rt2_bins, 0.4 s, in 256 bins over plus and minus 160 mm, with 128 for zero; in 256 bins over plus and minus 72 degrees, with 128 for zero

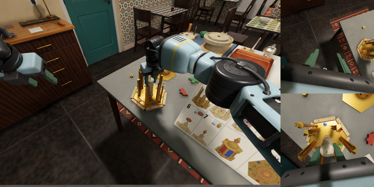R 665 -57 124, 8 3 -100, 33 -94 0, 39. L 478 334 287, 42 8 -91, 19 -98 1, 55. Base. Head 0 47. Camera 173 0 555, 68 0 -73, 0 -100 0

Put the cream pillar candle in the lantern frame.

0 128 128 120 128 128 128 188 128 128 128 128 128 128 127 128 128 128 128 128
